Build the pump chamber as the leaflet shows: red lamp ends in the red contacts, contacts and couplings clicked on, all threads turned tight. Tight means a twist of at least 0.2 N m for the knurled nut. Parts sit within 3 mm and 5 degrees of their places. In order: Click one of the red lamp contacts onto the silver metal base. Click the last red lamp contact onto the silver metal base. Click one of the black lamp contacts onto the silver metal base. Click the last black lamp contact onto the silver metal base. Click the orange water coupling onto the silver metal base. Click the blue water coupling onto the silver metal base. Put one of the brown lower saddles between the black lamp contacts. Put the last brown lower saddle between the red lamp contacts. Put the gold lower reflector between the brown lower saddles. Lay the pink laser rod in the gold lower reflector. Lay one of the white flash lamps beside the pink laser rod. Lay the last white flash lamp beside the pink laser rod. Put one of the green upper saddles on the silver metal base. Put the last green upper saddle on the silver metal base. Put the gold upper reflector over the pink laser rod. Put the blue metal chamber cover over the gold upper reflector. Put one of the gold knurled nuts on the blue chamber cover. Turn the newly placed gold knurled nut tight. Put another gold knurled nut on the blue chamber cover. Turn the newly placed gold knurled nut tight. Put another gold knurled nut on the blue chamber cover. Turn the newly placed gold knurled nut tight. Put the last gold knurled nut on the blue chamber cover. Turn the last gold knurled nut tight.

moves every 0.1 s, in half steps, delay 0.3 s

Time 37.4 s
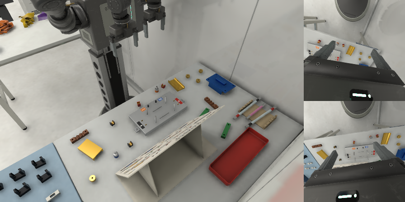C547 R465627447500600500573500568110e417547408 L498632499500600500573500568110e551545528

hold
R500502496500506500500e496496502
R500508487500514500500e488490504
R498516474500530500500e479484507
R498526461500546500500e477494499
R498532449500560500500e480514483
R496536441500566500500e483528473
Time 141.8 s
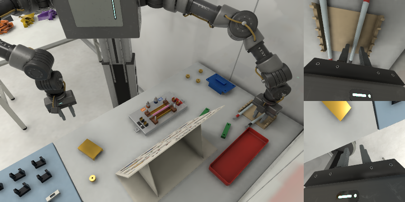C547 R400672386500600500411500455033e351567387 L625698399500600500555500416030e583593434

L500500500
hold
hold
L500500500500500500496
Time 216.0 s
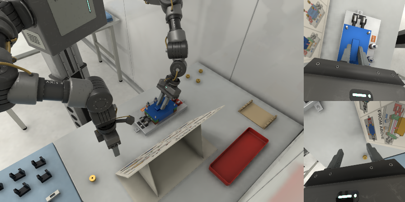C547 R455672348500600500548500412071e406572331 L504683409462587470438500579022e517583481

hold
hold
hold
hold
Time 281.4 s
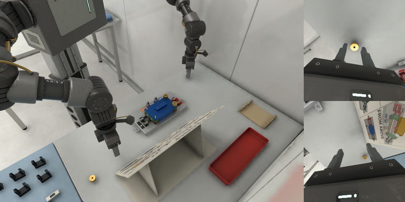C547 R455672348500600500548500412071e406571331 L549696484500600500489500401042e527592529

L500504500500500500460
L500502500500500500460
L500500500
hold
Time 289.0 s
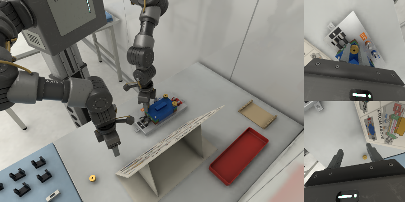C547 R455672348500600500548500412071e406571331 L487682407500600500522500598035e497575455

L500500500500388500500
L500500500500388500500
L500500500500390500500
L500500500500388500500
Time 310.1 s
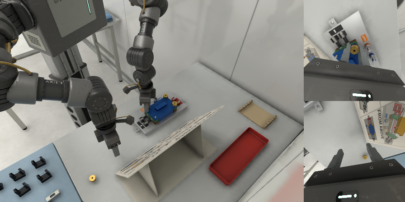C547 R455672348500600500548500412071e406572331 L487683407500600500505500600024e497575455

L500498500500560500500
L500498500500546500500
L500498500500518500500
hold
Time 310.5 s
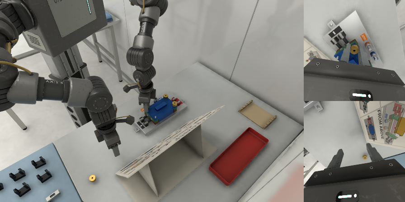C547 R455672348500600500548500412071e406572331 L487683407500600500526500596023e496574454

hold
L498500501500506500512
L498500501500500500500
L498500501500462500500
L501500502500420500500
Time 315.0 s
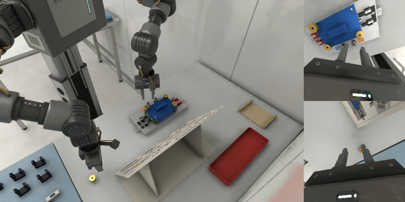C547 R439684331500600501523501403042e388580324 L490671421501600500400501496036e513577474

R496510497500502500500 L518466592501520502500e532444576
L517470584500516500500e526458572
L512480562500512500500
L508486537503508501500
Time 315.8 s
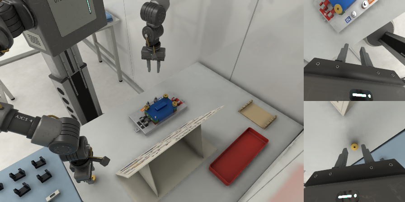C547 R434691326500600500514500401042e386583324 L497660452500600500402500518036e524564499

hold
hold
R501500502
R503500501
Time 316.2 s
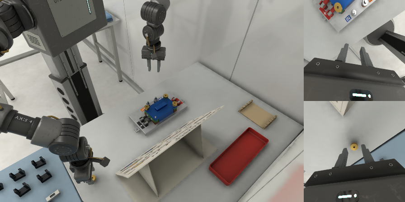C547 R434691326500600500514500401042e386583324 L497660452500600500402500518036e524564499

hold
hold
hold
R498506501
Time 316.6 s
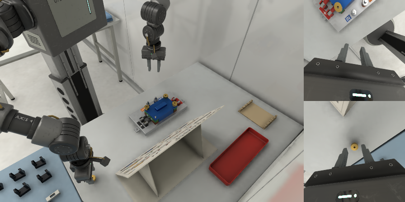C547 R434691326500600500514500401042e386583324 L497660452500600500402500518036e524564499

R496514500
R496526500
R498532501
R498526501
R500516500499500498460
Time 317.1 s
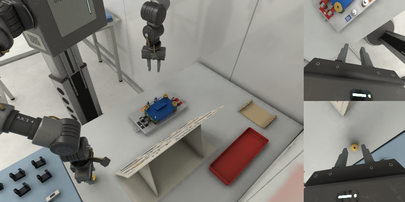C547 R433693326500600500514500401042e387585324 L497660452500600500402500518036e524564499

R500508500499500498460
R500502500500500500464
R500500500
hold
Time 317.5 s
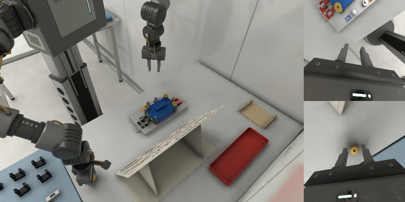C547 R433698326500600500514500401029e387588325 L497660452500600500402500518036e524564499

hold
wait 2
R500490500
R502478504500498500500
R515466517500488500500
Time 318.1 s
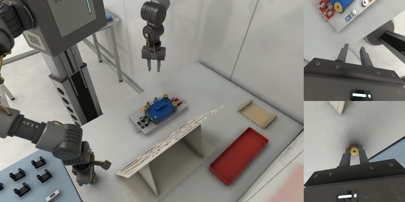C547 R433698326500600500514500401024e387588325 L497660452500600500402500518036e524564499

R532462535500478500500
R551466555500466500500
R565474568500456500500
R573478575500450500500e584484526
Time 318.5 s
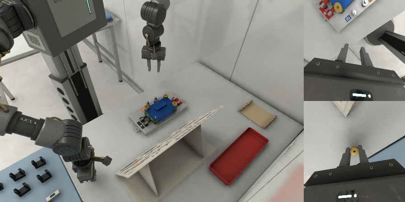C547 R437692330501600500523500403024e389584325 L497659452500600500402500518036e524564499

R575478578500448500500 L500500500
R575478578500448500500
R576476580500448500500
R575478578500448500500
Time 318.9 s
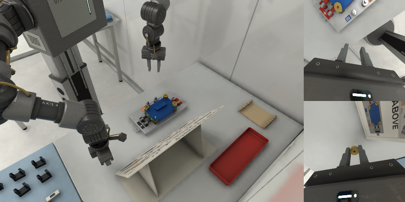C547 R451687345500600500555500416024e404580330 L497660452500600500402500518036e524564499

R576478580500448500500
R577478579500448500500
R575478578500448500500
R575478578500448500500
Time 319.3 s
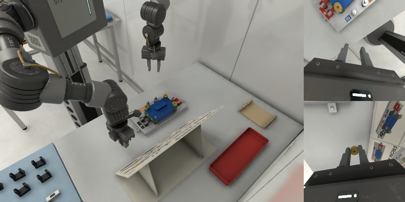C547 R468683362500600500583500444024e422578341 L497659452500600500402500518036e524564499

R575478578499448498500
R574478577499450498500
R570480574500452500500
R560490563500458500500
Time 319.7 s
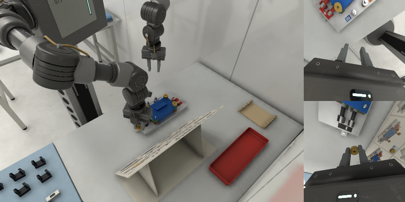C547 R484678379500600500598500480024e438575355 L497660452500600500402500518036e524564499

R545502548500468500500
R525510527500480500500
R510512511501492497500
R503508501501498497500
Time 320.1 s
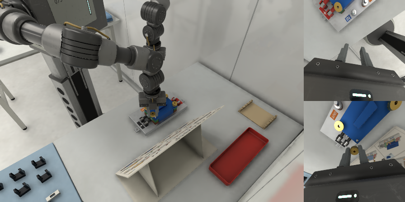C547 R497676393500600500599500511024e449573371 L497660452500600500402500518036e524564499

hold
hold
hold
R497504499
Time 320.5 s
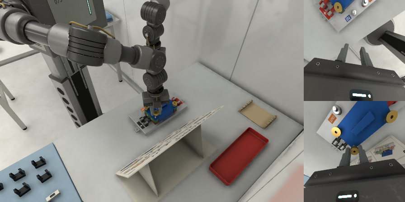C547 R498678394501600500599499515024e450575373 L497660452500600500402500518036e524564499

R496510497498500501500
R496516497
R497518499
R498518501
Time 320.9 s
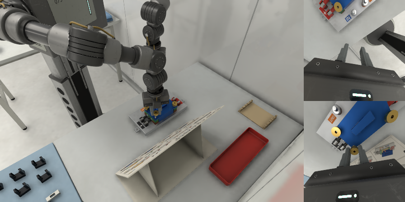C547 R498679394500600500599500514024e450575373 L497660452500600500402500518036e524564499

R500514500500508500500
R500506500500544500500
R500504500500582500500
R500504500500600500500
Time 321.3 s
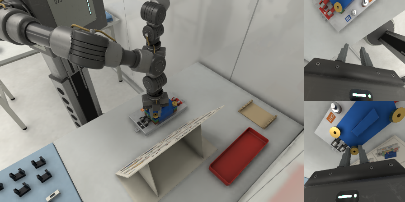C547 R497682394500600500599500512024e450578374 L497660452500600500402500518036e524564499

R500504500500606500500
R500504500500606500500
R500504500500606500500
R498504501499606498500
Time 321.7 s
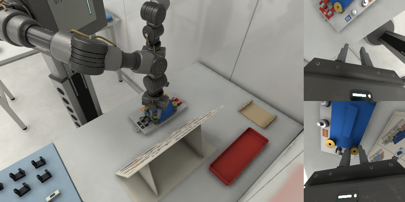C547 R498682394500600500585500448024e449583372 L497660452500600500402500518036e524564499

R498504501499606498500
R498504501500606500500
R498502501500608500500e496512500
R498502501500606500500e498504501
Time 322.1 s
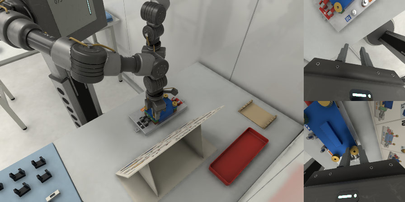C547 R498682394500600499524499403024e447589371 L497660452500600500402500518036e524564499

R498502501500604500500e501500502
R499502503500604500500e498504501
R499502503500606500500e498504501
R499502503500606500500e501496502
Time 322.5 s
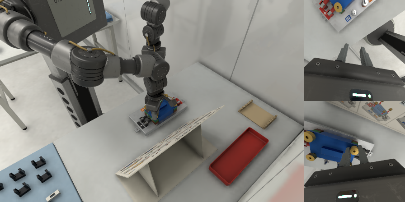C547 R498682393500600499449499414024e447590371 L497660452500600500402500518036e524564499

R499502503500606500500
R499502503499604498500e499502498
R499502503499604498500e499500498
R500502504500604500500e502498504
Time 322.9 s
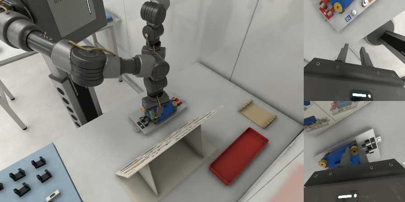C547 R498682393499600499403499475024e447591371 L497660452500600500402500518036e524564499

R500502504502606499500e500502500
R500502504501604497500e498502496
R502502504499606498500e501500502 L501500502
R502502504500606500500e502502504
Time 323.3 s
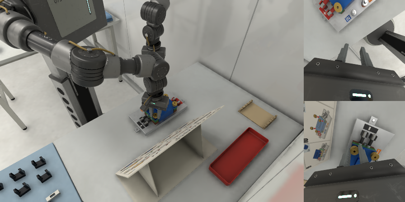C547 R497682393499600499414500550024e447590371 L497659452500600500402500518036e524564499

R502502504500604500500e502502504
R502502504499604498500e500502500
R504502503499606498500e498506501
R504502503499604498500
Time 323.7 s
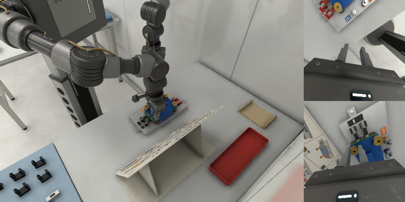C547 R497682393499600499474500597024e447591371 L497659452500600500402500518036e524564499

R503502501499598498500 L500500500
R503502501501562497500
R503502501502522499500
hold
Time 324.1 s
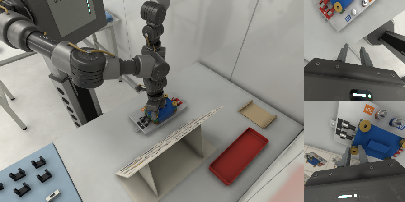C547 R497682394499600499548501588024e446593371 L497659452500600500402500518036e524564499

hold
R503502501500502500511
R503502501500496500500
R503502501500454500500e503486501
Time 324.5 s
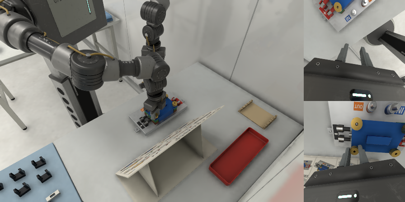C547 R497682394500600500557501582024e446594371 L497659452500600500402500518036e524564499

R500500500502408499500
R497498499502388499500
R497498499500386500500e504470500
R500500500500388500500
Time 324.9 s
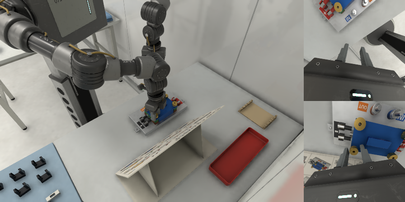C547 R498683394500600500528500596035e447592371 L497660452500600500402500518036e524564499

R501500502500388500500
R500500500500390500500
R499498498500390500500e508470507
R497500499500390500500
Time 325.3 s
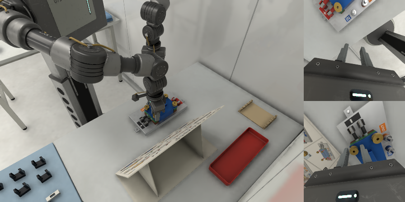C547 R498683394500600500446500584035e448586371 L497659452500600500402500518036e524564499

R500498500500388500500
R501500502500388500500
R500500500500388500500
R500498500500390500500e501494502
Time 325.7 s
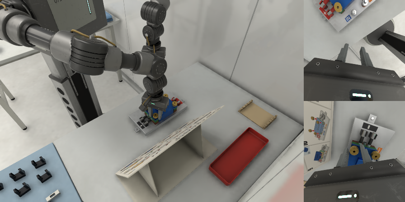C547 R497683394500600500402500518035e450581373 L497659452500600500402500518036e524564499

R500498500500388500500e502502499
R499500498500388500500e500500500
R500500500500390500500e499496503
R498500501500390500500e502500499
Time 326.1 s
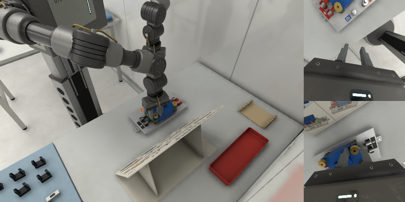C547 R498683394499600500420499439035e450578374 L497660452500600500402500518036e524564499

R498500501500388500500e501502497
R500500500500388500500e500498500
R500500500500388500500e500500500
R500500500501388502500e500504500
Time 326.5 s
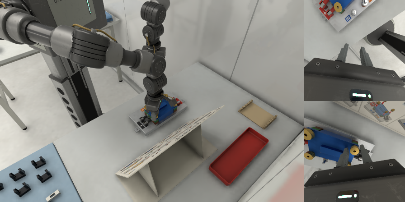C547 R497683394500600499491499400035e450578374 L497660452500600500402500518036e524564499

R500498500501390502500e500504500
R500498500502388499500e500500496
R502498499502394499500e503494501
R498504501500418500500e503504501
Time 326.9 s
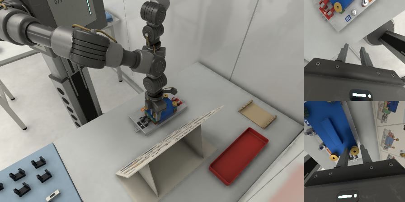C547 R497683394499600500567500426035e450578375 L497660452500600500402500518036e524564499

R500500500500450500465
R497500499500478500500
hold
hold
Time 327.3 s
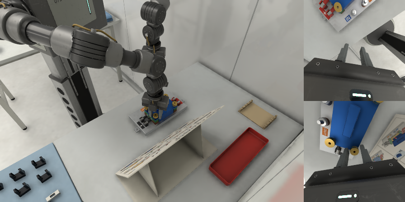C547 R498683394500600500597500476035e450578374 L497660452500600500402500518036e524564499

R498500501500500500500
hold
R500500500500508500500
R500500500500546500500
R500500500500586500500
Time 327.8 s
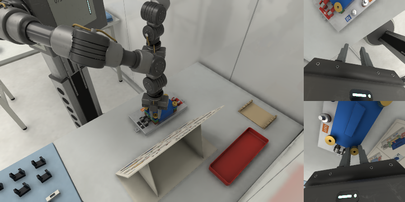C547 R498683394500600500598500480023e450578374 L497659452500600500402500518036e524564499

R498500501500606500500
R498498501500610500500
R498498501500612500500
R498500501500610500500
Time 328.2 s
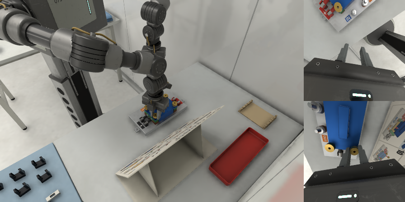C547 R498683394500600500574500433023e449582373 L497660452500600500402500518036e524564499

R498500501500612500500
R498500501500610500500
R498500501500612500500
R498500501500610500500e497514499
